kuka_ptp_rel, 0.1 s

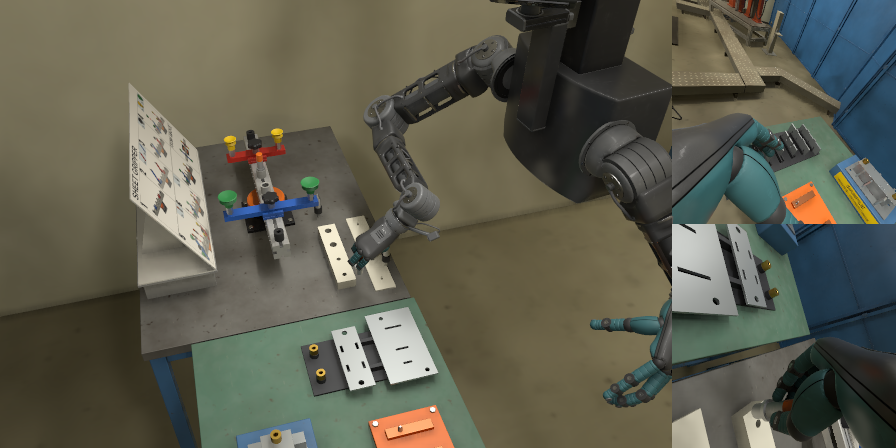R joints 50 31 -84 116 7 -93 49, 467 -86 104, 18 -46 -87, 93 37 0, 10, tips 15 35 124, 23 59 125, 6 61 125, -10 44 55. L joints -21 37 74 135 66 -97 76, 327 542 403, 64 -45 -62, -40 -89 24, 96, tips 15 12 123, 21 -106 124, 4 -106 125, -13 -107 122. Torso joints 408. Base. Camera 908 959 1202, -26 -71 -65, -93 36 -3

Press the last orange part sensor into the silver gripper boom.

R: PTP_REL {A1 0.43, A2 1.53, A3 0.80, A4 1.12, A5 0.89, A6 0.25, A7 -0.75}
R: GRIP(0.0)
R: SET_thumb({thumb_x 0.6, thumb_y 0.6, thumb_z -0.9})
R: SET_middle({middle_x 0.3, middle_y -1.0, middle_z 0.0})
L: PTP_REL {A1 -0.01, A2 -0.06, A3 -0.06, A4 0.09, A5 -0.03, A6 0.03, A7 0.06}
